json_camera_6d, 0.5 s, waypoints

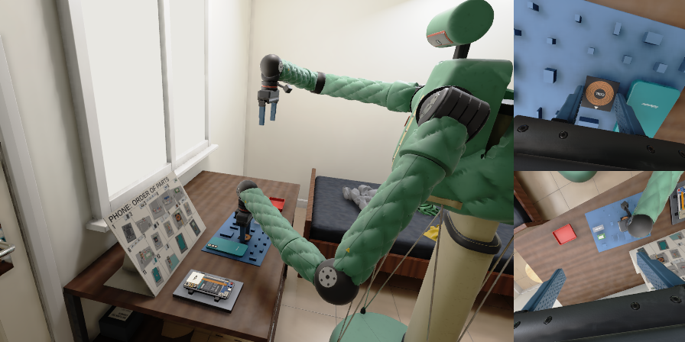R 44 -211 1157, -6 93 36, -41 31 -86, 110. L -51 273 1200, -6 93 36, -31 32 -89, 47. Camera 720, 6 -93 -36
{"right": {"position": [0.044, -0.211, 1.157], "rotation": [0.912, 0.198, -0.361, -0.407, 0.307, -0.860], "gripper": 0.110}, "left": {"position": [-0.051, 0.273, 1.200], "rotation": [0.948, 0.167, -0.271, -0.313, 0.324, -0.893], "gripper": 0.047}}

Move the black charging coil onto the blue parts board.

{"right": {"position": [0.044, -0.211, 1.158], "rotation": [0.912, 0.198, -0.360, -0.407, 0.306, -0.861], "gripper": 0.110}, "left": {"position": [-0.051, 0.275, 1.202], "rotation": [0.948, 0.167, -0.271, -0.312, 0.323, -0.893], "gripper": 0.031}}
